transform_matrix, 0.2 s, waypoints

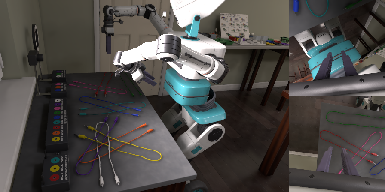R 419 -439 920, 0 0 -100, 0 100 0, 30. L 246 -10 883, -78 -24 -58, 2 -93 36, 30. Base. Camera 668 994 1370, -31 -82 -47, -95 31 9
right matrix: -1.000 0.000 -0.004 0.419 0.000 1.000 0.002 -0.439 0.004 0.002 -1.000 0.920; gripper: 0.030
left matrix: 0.628 0.020 -0.778 0.246 -0.268 -0.933 -0.240 -0.010 -0.731 0.359 -0.580 0.883; gripper: 0.030
base: 0.000 0.000 0.000

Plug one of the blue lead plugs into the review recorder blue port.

right matrix: -1.000 0.002 0.000 0.419 0.002 1.000 0.000 -0.439 0.000 0.000 -1.000 0.921
left matrix: 0.643 -0.194 -0.741 0.256 -0.338 -0.940 -0.048 0.021 -0.687 0.282 -0.670 0.863
